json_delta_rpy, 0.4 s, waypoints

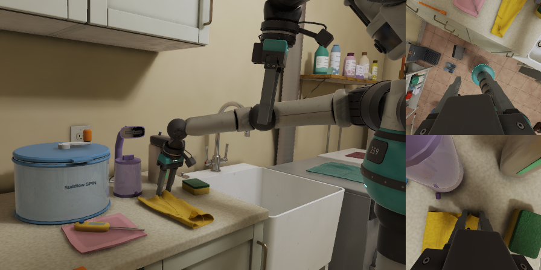R 576 -372 17, 21 -20 -96, -66 -75 1, 28. L 313 35 312, 9 -2 -100, -25 -97 -1, 59. Camera 402 639 352, 5 -99 -13, -100 -5 4

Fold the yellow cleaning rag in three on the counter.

{"right": {"position": {"x": -3.9, "y": -3.2, "z": 3.9}, "grip": 0.28}, "left": {"position": {"x": -0.1, "y": 0.0, "z": -0.3}}}
